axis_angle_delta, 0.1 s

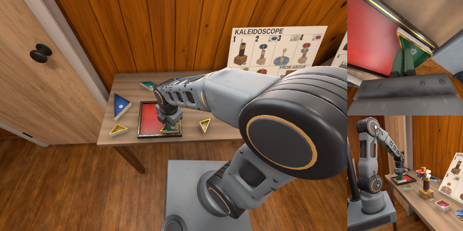R 314 191 43, 0 -1 -100, -66 -75 1, 3. Base. Head 1 57. Camera 10 168 568, 54 1 -84, 2 -100 0

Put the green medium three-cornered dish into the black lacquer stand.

position: 0.0 0.0 -0.6; gripper: 0.0
base: 0.0 0.0 0.0
